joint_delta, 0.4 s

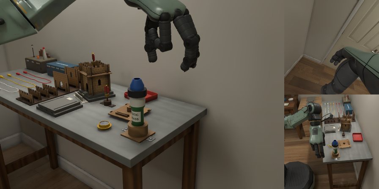R joints 24 13 110 -37 -103 64, 502 -313 288, 12 -5 -99, -18 -98 3, 85, tips 20 3 149, 30 107 150, 8 108 150, -13 48 80. Torso joints 826. Base. Camera 34 -608 405, 74 58 -34, 62 -79 -1

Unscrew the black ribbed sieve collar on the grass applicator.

R385453497492560588494t500505500i500498500m500497500r500500499 B500500500
